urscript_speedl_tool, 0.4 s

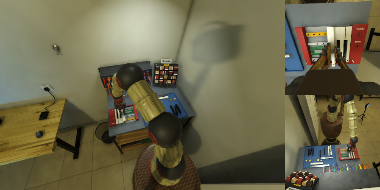R -187 887 522, 0 100 0, -97 0 -26, 12. Base. Camera 963, 0 76 64, 100 0 0

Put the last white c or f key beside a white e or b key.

speedl(in_tool([-0.001, -0.004, 0.001, 0.00, 0.00, 0.00]), a=5)
rq_move(239)
set_base([0.000, 0.000, 0.000])
